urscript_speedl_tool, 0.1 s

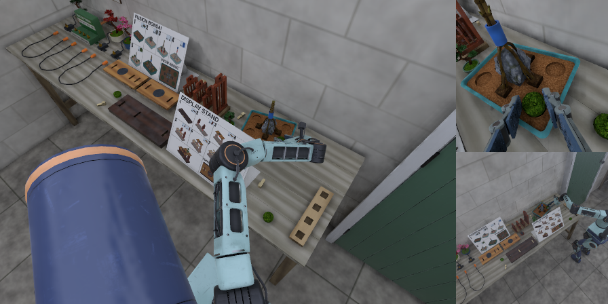R 238 942 717, -22 67 71, 95 0 30, 40. Base. Camera 1026, -1 82 57, 100 1 0

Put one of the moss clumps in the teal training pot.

speedl(in_tool([-0.021, 0.000, 0.018, 0.00, 0.00, 0.00]), a=5)
rq_move(198)
set_base([0.000, 0.000, 0.00])
